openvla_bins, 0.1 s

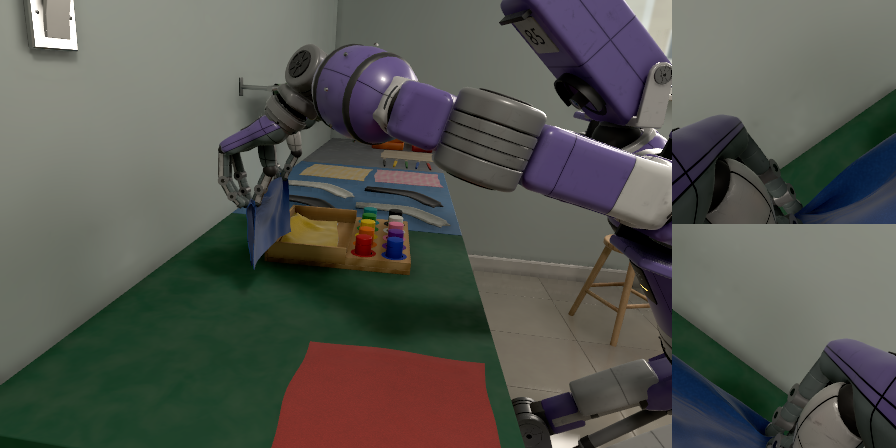R -115 -99 988, -7 95 30, -99 -10 8, 0, tips 15 36 122, 21 47 125, 4 44 124, -13 47 122. L -143 -42 795, -8 95 29, 98 12 -13, 0, tips 16 -32 123, 21 -46 124, 4 -45 124, -13 -47 121. Base. Camera 385, 6 -95 -29

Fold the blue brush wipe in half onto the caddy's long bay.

131 127 133 128 128 128 0 128 128 128 128 128 128 128 128 128 128 128 128 132 125 133 128 128 128 0 128 128 128 128 128 128 128 128 128 128 128 128 128 128 128
